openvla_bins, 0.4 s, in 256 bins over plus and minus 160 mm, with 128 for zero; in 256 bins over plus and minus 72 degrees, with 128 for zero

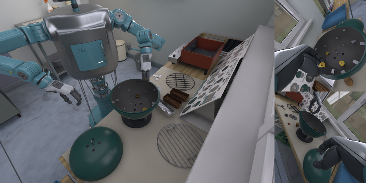R -314 52 683, 15 73 66, 97 3 -25, 33, tips 15 23 124, 23 71 125, 7 71 125. L 44 -71 774, 5 72 69, -10 -68 73, 16, tips 16 -29 124, 23 -60 125, 6 -61 126. Base. Camera 1492, -5 -73 -68

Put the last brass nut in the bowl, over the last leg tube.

128 128 128 128 128 128 87 128 128 128 128 128 128 128 128 128 77 179 114 126 106 108 4 128 128 128 128 128 128 128 128 128 128 128 128
